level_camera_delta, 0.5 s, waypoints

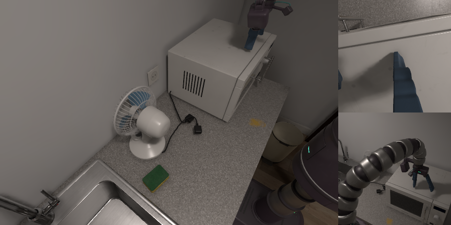R 377 420 776, 0 100 0, -59 0 -81, 116. Camera 737, 0 76 65, 100 0 0

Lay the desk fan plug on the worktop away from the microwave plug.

R476490471505499506489
